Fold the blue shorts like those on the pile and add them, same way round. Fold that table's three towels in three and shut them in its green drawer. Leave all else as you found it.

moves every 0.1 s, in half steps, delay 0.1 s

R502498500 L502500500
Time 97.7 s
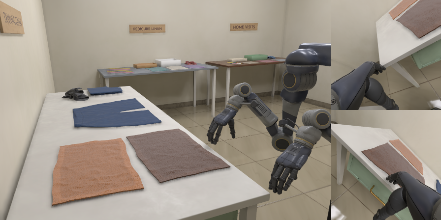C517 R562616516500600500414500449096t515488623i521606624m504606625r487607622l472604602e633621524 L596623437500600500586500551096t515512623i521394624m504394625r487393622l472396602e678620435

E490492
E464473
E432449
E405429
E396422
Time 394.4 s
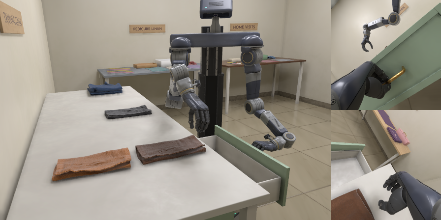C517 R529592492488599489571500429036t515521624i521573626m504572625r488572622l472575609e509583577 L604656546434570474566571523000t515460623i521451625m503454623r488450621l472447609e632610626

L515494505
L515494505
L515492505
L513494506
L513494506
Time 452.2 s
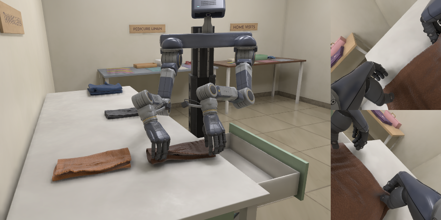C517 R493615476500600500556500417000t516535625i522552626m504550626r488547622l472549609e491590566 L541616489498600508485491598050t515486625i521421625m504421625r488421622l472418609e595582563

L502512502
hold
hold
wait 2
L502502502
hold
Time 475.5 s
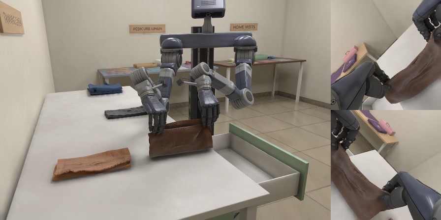C517 R491590486503600491555491417000t516536624i522552626m504550626r488547622l472549609e490590567 L539589504503600491487509599002t517464625i522447626m505447627r487452622l472451609e595582564

R530472539490508497500 L533474525490508497500e530512503
R538476542490508497500 L543478528490510497500e539518506
R545482544492508497500 L549482529492510497500e539522512
R545486544492508497500 L551488527492508497500e540524516
R544492540494508499500 L549494523494508497500
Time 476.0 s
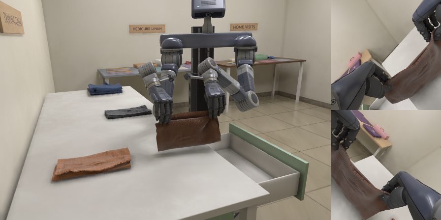C517 R500584496505598482548482414000t516536624i522552626m504550626r488547622l472549609e495597574 L549583510505598482496518598002t517464625i522447626m505447627r487452622l472451609e605588567

R542498536496510498500 L546498519496510498500
R542498536498510498500 L546498519498510500500
R542498536498508500500 L546498519498508500500
R544500536498508500500 L546500517498508498500
R544500536498510500500 L546500517498510498500
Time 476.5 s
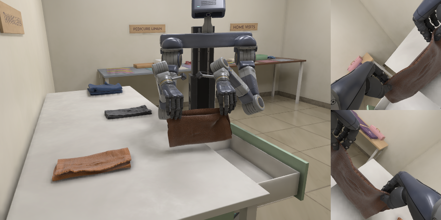C517 R512583506504597478540478411000t515536624i522553626m504550626r488547622l472549609e500603582 L562583515504597478504522597002t517464625i522447626m505447627r487452622l472451609e614594573

R544500534498510500500 L548500519498510500500
R546500534498508500500 L548500519498508500500
R546500534500508498500 L548502517498508500500
R546502534500508498500 L548502517498510498500
R546504534498510500500 L548502517498510498500
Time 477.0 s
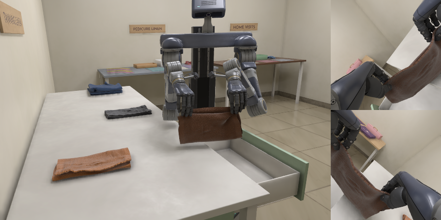C517 R524583515502597476532477408000t515536624i522552626m504550626r488547622l472549609e505606589 L575583519502597475513524596002t517464625i522447626m505447627r487452622l472451609e621600583

R547504531498510500500 L548504515498508500500
R549504531498510500500 L550506515500508500500
R547506529498508500500 L548506515500510500500e518514542
R539506524500506500500 L539504512498508498500e516512535
R528504517500504500500 L529502509498504498500
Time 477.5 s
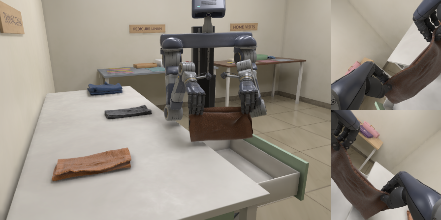C517 R537585522500597474524475406000t515536624i522552626m504550627r488547622l472549609e508607594 L588585523500597474521525594002t518463625i522447626m505447627r487452622l472451609e626604595

R515502511 L515502505500502500500
R504500504500502500500
hold
hold
hold
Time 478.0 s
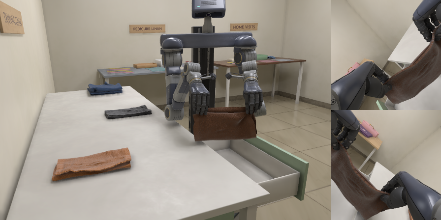C517 R540586524500597474522475406000t515536624i522552626m504550627r488547622l472549609e508607594 L591585523500596474523526594002t518463625i522447627m505447627r487452622l472451609e626605596

hold
R498498502
R496498502 L498500502
hold
R498500502
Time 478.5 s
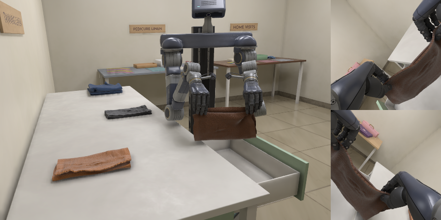C517 R539585524500597474522475406000t515536624i522552626m504550627r488547622l472549609e508607594 L591586523500596474523526594002t518463625i522447627m505447627r487452622l472451609e626605596

hold
hold
hold
hold
hold
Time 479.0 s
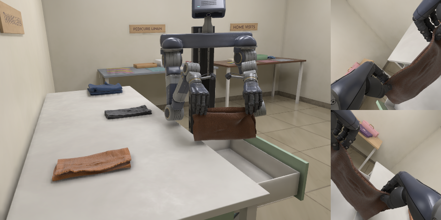C517 R539586524500597474522475406000t515536624i522552626m504550627r488547622l472549609e508608595 L591586523500597474523526594002t518463625i522447627m505447627r487452622l472451609e626605597

hold
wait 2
B499503496
B498510489
B497518480
L504498504 B496527471
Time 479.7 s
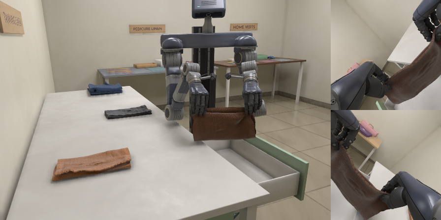C517 R539586525499597474521475405000t515536624i522552626m504550627r488547622l472549609e509608596 L590586523500597474524525594002t518463625i522447627m505447627r487452622l472451609e627605596

B494534462
B493541453
B493548446
B492554440
B492558435
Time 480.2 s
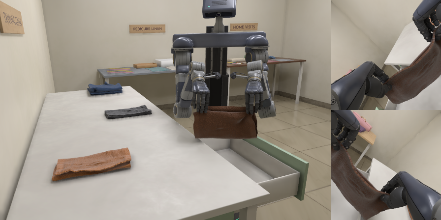C517 R542586534495597475504475403000t515536624i522552626m504551627r488547622l472549609e528608610 L592585523495596474540526588002t518463625i522447627m505447627r488452622l472451609e643605587

B491562430
B491565427
B491568424
B492569422
B491569422
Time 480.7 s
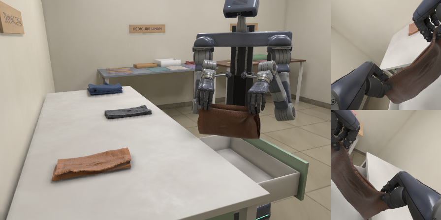C517 R550586546488597477477475406000t514536624i522552626m504551627r488547622l472549609e558608624 L595585523488596477563526573001t519463625i522446627m505447627r488452621l472451609e662605569

B491568424
B491566426
B492563428
B492560433
B492555438
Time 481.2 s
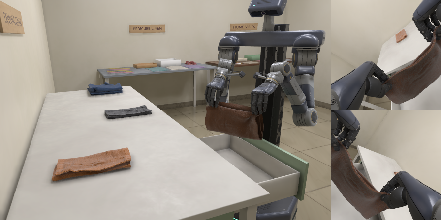C517 R561586556482597482451475416000t514537624i522552626m504551627r488547622l472549609e590608628 L598585520482596481581526553001t519463625i522446627m505447627r488453621l472451609e675605546

B493550444
B493543451
B494536459
B495529468
B496521476
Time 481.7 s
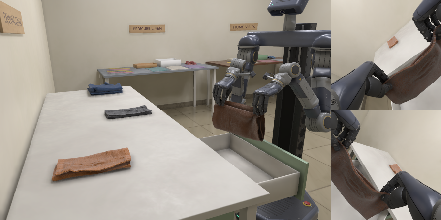C517 R570586560479597486436475427000t514537624i522552626m504551627r488547622l472549609e610608627 L599586518478596485590526536001t520463625i522446627m505447627r488453621l472451609e679605531

B497513485
hold
hold
hold
hold
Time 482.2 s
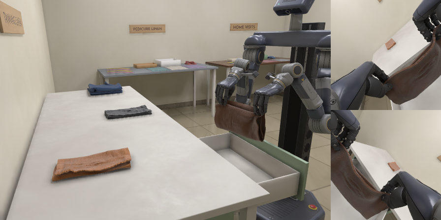C517 R571586561478597486433475430000t513537624i522552626m504551627r488547622l472549609e613608626 L599586518478596486591526533001t520463625i522446627m505448627r488453621l472451609e680605529

hold
hold
hold
hold
hold
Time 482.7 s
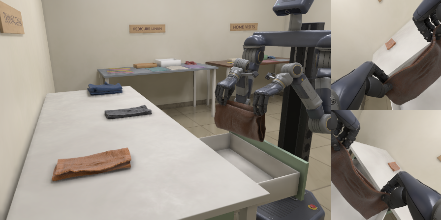C517 R572586561478597486434475430000t513537624i522552626m504551627r488547622l472549609e613608626 L599585518478596486591526533001t520463625i522446627m505448627r488453621l472451609e680605529

hold
hold
E499501
E494506
E488512
E487513
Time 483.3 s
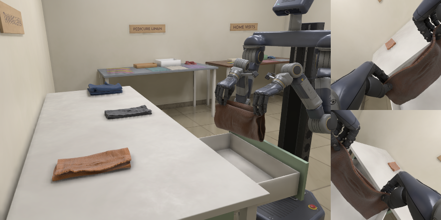C517 R572586561478597486434475430000t513537624i522552626m504551627r488547622l472549609e613608626 L599586518478596486591526533001t520463625i522446627m505448627r488453621l472451609e680605529

hold
hold
hold
hold
hold
hold
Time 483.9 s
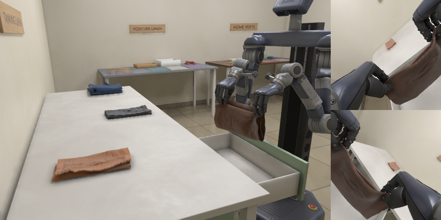C517 R572586561478597486434475430000t513537624i522552626m504551627r488547622l472549609e613608626 L599586518478596486591526533001t520463625i522446627m505448627r488453621l472451609e680605529

hold
R505506503500502500500 L502506501500502500500
R510516502501502498500 L504516500501504498500
R514526504501504498500 L507526499502504496500
R515534505501506498500 L507534499502506496500
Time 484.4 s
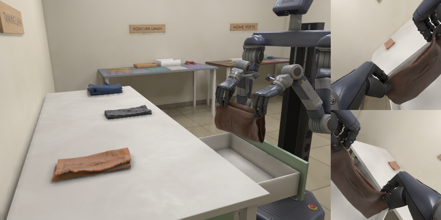C517 R573589562479597487432476431000t513537624i522552626m504551627r488547622l472549609e616609629 L600589518479597487592524531001t520463625i522446627m505448627r488453621l472451609e682606532

R518536504502506496500 L507536499502506496500
R518536504502506496500 L507536499501506498500
R516536503502506496500 L506538496501506498500
R515538505502506496500 L507538499502506496500
R515538505502506496500 L507536499502506496500
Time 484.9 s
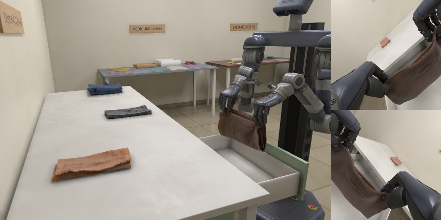C517 R577600562482598490427480434000t513537624i522552626m504551627r488547622l472549609e625610636 L601600517481598490594521526001t520463625i522446627m505448627r488453621l472451609e689609541

R515536505502506496500 L505536498502506496500
R514536504501506498500 L505536498502506496500
R514538504501506498500 L506538501502506496500
R514538504502506496500 L506538501502506496500
R514538504502506496500 L504536500502506496500
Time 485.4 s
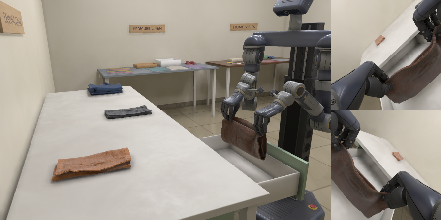C517 R581610563484598492423483438000t513537624i522552626m504551627r488547622l472549609e631610643 L603610517484598492596517521001t520463625i522446627m505448627r488453621l472451609e693610549

R511538505502506496500 L504538502502506496500
R511538505502506496500 L504538502502506496500
R513538506502504496500 L504538502502506496500
R513538506502504496500 L504538502502504496500
R511538505502504496500 L504538502502504496500
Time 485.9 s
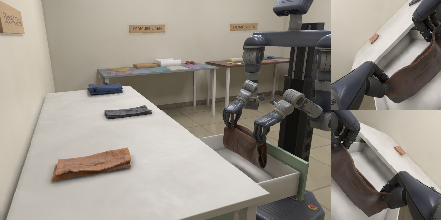C517 R584621564487599494420486442000t513537624i522552626m504551627r488547622l472549609e636609648 L604621517487599495598513517001t520463625i522446627m505448627r488453621l472451609e695610554

R511538505503504495500 L505538503501504494500
R509538504503504495500 L504538502500504496500
R507538503502504496500 L502538501502504496500
R503538503502502496500 L500540500502502496500
R499538502502502496500 L498538499502502496500
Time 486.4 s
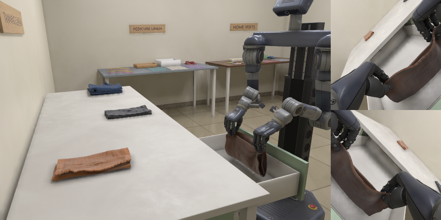C517 R586632565491600497417491444000t513537624i522552626m504551627r488547622l472549609e639609651 L604632518491600497599509514001t520463625i522446627m505448627r488453621l472451609e696610557

R492538498 L493536497502502496500
R486536496501500498500 L487534494
R479530493500500496500 L481530493499500497500
R474526490 L475526493
R469524490501500498500 L470524488501500498500
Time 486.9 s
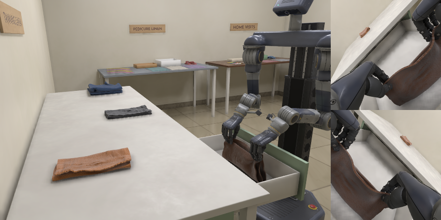C517 R582642563494600497417494445000t513537624i522552626m504551627r488547622l472549609e638609649 L600641516494600497599506513001t520463625i522446627m505448627r488453621l472451609e695610553

R469524490 L470524488
R470524488 L470524488501500498500
R473524492501500498500 L471524491
R473524492 L473524492501500498500
R474526490 L474526490
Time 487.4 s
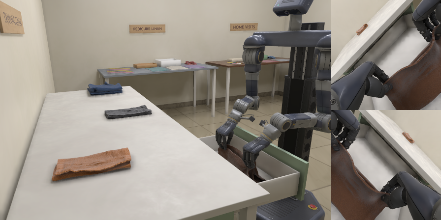C517 R573649560496600499417496445000t513537624i522551626m504551627r488547622l472549609e634610645 L591649513496600499599504513001t520463625i522446627m505448626r488453621l472451609e690610544

R474526490 L472526489
R471526491501500498500 L474526490500500500500e484492464
R471526491 L474526490501500498500
R474526490 L475528488
R476528491501500498500 L473526492501500498500
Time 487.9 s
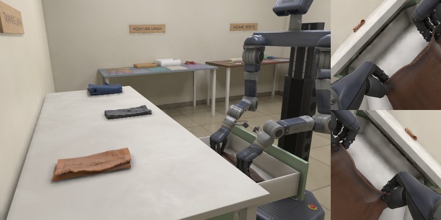C517 R566657557497600499417497444000t513537624i522551626m504551627r488547622l472549609e629610640 L584657510498600499599502513001t520463625i522446627m505448626r488453621l472451609e685608535

R473526492 L473524492
R471524491499500497500 L472524489501500498500
R472522489 L472522489
R476516491501500498500 L476516491
R483512494 L483510494498500499500
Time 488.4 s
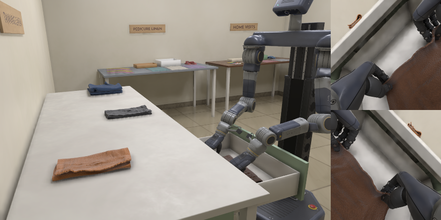C517 R558663554500600500417500444000t513537624i522552626m504551627r488547622l472549609e624610635 L576663507499600500599501513001t520463625i522446627m505448627r488453621l472451609e677604528

R492504498 L492504498
L500500500500500500500
hold
L502500501
hold
Rt507541477l500501501 Lt501459477i497527487m500514492l500499500
R498500499t505529487i497485493m501494495r499507501l498507502 L500500500t499471486i498516492m499505495r499493501l498493502
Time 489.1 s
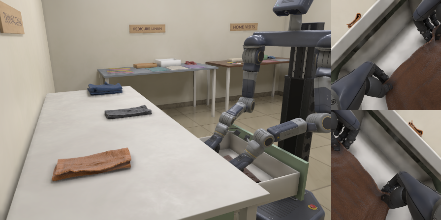C517 R557664554500600500417500444000t513537624i522552626m504551627r488547622l472549609e623610634 L575664506500600500599500513001t520463625i522446627m505448627r488453621l472451609e676604527

R496500498t502502498i499507499m500513500r499521502l498518502 L496500500t496499498i499492500m500488499r499482502l497482502
R495498497t502481501i500521501m500522499r499530501l500524500 L494500499t495520500i500480499m501479500r499473501l499476501
R495498497t505476501i503524499m500519499r500520499l502523499 L494498499t495525500i499480499m501477499r500480500l502477499
R496498498t504476500i503522498m500516498r501509498 L496498500t496525500i499481498m501483499r501490499
R496500498t501491500i501509499m500508499r501504498l501508499 L496498500t499510500i500492499m501492499r501493499l502492499
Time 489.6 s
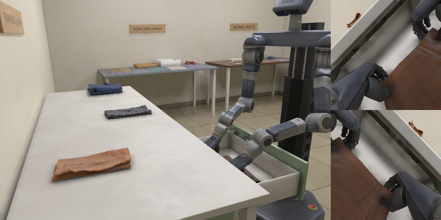C517 R555664553500600500417500444037t515520625i520573626m504572626r487574623l472575610e622610633 L573664506500600500599500513038t515480624i521427626m504426625r487427622l472425610e674603526

R496500498t500499500m500504500 L496498500t500501500m500499500
R497498497 L496498500i500501500
R497498497i500499500 L496498500
R496498498 L496498500
R495498497i500499500 L496498500
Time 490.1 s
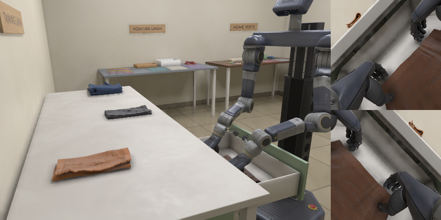C517 R554664552500600500417500444047t515516625i521578625m504578626r487577621l472580609e620610632 L572664506500600500599500513047t515484624i521422625m504423625r487422622l473420610e673602526

R495498497 L496498500
R496500498 L496500500
R496500498 L496500500
L497498501
hold
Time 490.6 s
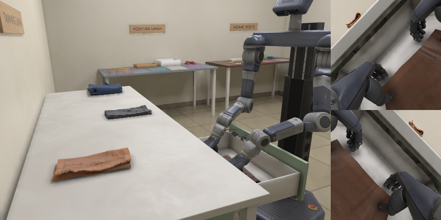C517 R553664552500600500417500444047t515516625i521577625m504578626r487577621l472580609e619609631 L570664506500600500599500513047t515484624i521422625m504423625r487422622l473420610e671602525

R502498501
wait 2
R501482503499500502500 L503482499499500502500
R499462506498500504500 L503462497498500504500
R503444508497500505500 L508444497497500505500
R510432507497498507500 L513432501496498509500
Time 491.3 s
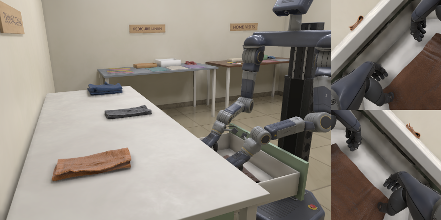C517 R553657552497600499417497444047t515516625i521577625m504578626r487577621l472580609e621610633 L571657505497600499599503513047t515484624i521422625m504423625r487422622l473420610e674602526

R518428508496496509500 L524428509498496510500
R528430511495494511500 L535430514498494510500
R532430512497494512500 L542430515496494509500
R530432512498496510500 L541430517496496509500
R526432510497494505500 L538432518497494507500
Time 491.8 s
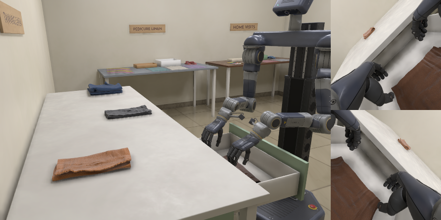C517 R559638555488599495420487441047t515516625i521577625m504578626r487577621l472580609e627610638 L579637508487599495598513518047t515484624i521422625m504423625r487422622l473420610e684607534

R522430510498492504500 L535432516497492505500
R518430513498490504500 L532430517498490504500
R517430512497490505500 L531430519498490504500
R517430512497492505500 L530430520498492504500
R515432511498492504500 L528432520497492503500
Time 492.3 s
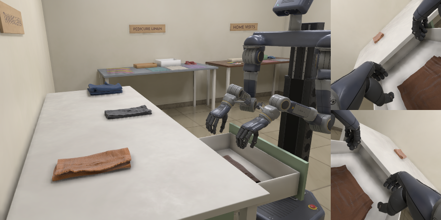C517 R564618558483598491426482435047t515516625i521577625m504578626r487577621l472580609e627610638 L588618513483598491595518526047t515484624i521422625m504423625r487422622l473420610e688609540

R511444509499492502500 L523444517497494501500
R507460508499494502500 L516462514499496502500
R505480504 L508480506
R501494503 L504492502
hold
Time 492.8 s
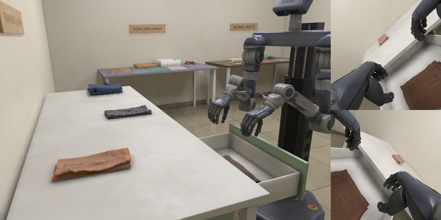C517 R566609559483598490429480432047t515516625i521577625m504578626r487577621l472580609e625610636 L592609515482598490594520529047t515484624i521422625m504423625r487422622l473420610e687609540

hold
R502498501
R502488501e499490502 L502490501e501488494
R502472501e499474502 L502472501e501472494
R502460501e500462500 L501458503e500460496
R502456501e498458499 L501456503e499458497
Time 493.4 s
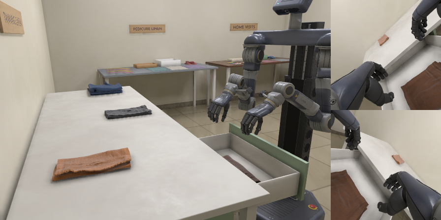C517 R566605559483598490429480432047t515516625i521577625m504578626r487577621l472580609e625605636 L591605515482598490594520529047t515484624i521422625m504423625r487422622l473420610e687604539

R502460501e502458501 L502462501e502458501
R500472500e504470502 L502474501e501470503
Re501488503
hold
hold
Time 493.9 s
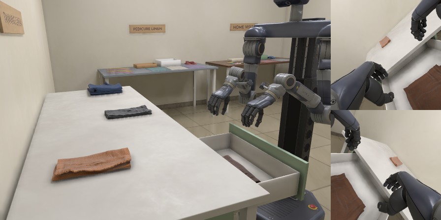C517 R566598559483598490429480432047t515516625i521577625m504578626r487577621l472580609e625599637 L592598515482598490594520529047t515484624i521422625m504423625r487422622l473420610e688598540

hold
hold
B500499501
B501495506
R501498503 L501498503 B503487514
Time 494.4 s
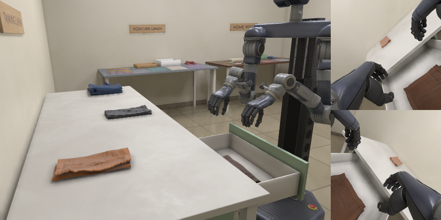C517 R566598559482598490430480432047t515516625i521577625m504578626r487577621l472580609e624599637 L592598515482598490593520529047t515484624i521422625m504423625r487422622l473420610e687598540

B505479523
B507471531
B509465539
B511458547
B513453553
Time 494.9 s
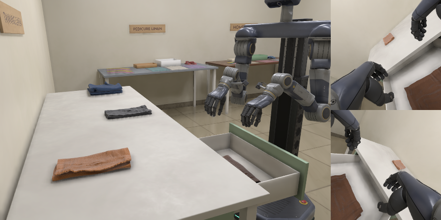C517 R559598555484598488439480423047t515516625i521577625m504578626r487577621l472580609e607599640 L591598516484598487589520541047t515484624i521422625m504423625r487422622l473420610e682598553

B514447559
B515443564
B517439569
B519436572
B519434574
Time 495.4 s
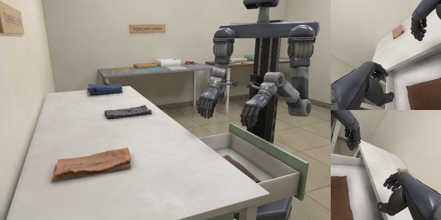C517 R549598547488598484460480410047t515516625i521577625m504578626r487577621l472580609e574599641 L589598516487598484576520562047t515484624i521422625m504423625r487422622l473420610e669598575

B519434576
B519433576
B519434575
B519435574
B518438571
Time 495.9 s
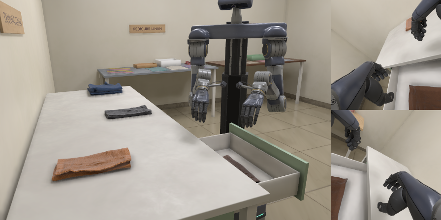C517 R539598534493598481487480403047t515516625i521577625m504578626r487577621l472580609e537599631 L587598516493598481555520581047t515484624i521422625m504423625r487422622l473420610e647598595

B517441567
B515445562
B514449557
B512455550
B510462543
